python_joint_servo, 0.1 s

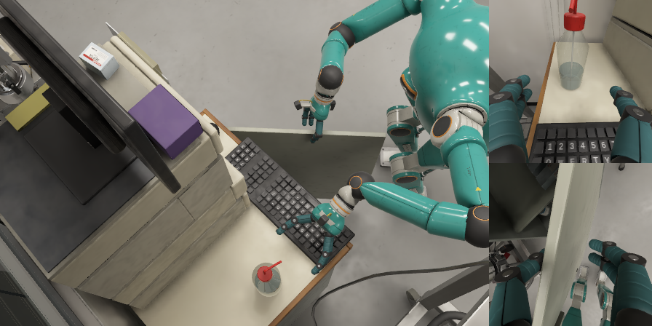R joints 79 13 -40 106 41 -106 157, 456 109 820, 24 30 -92, 20 -95 -25, 56, tips 0 -37 145, 12 36 146, -12 36 146. L joints 61 124 -44 133 -144 69 18, 499 535 1008, 68 61 -40, 67 -74 -1, 122, tips 0 70 146, 12 -69 147, -12 -69 147. Torso joints 378. Camera 499 804 2378, 10 -35 -93, -99 -2 -10
right.servo_j([1.374, 0.221, -0.706, 1.849, 0.715, -1.853, 2.747])
right.gripper.move(0.056)
right.move_thumb(0.000, -0.037, 0.145)
right.move_index(0.012, 0.036, 0.146)
right.move_middle(-0.012, 0.036, 0.146)
left.servo_j([1.070, 2.157, -0.773, 2.316, -2.522, 1.212, 0.307])
left.gripper.move(0.122)
left.move_thumb(0.000, 0.070, 0.146)
left.move_index(0.012, -0.069, 0.147)
left.move_middle(-0.012, -0.069, 0.147)
torso.move(0.378)

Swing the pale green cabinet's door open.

right.servo_j([1.326, 0.334, -0.689, 1.977, 0.765, -1.872, 2.649])
right.gripper.move(0.055)
left.servo_j([1.068, 2.154, -0.773, 2.316, -2.525, 1.215, 0.308])
left.move_thumb(0.000, 0.071, 0.146)
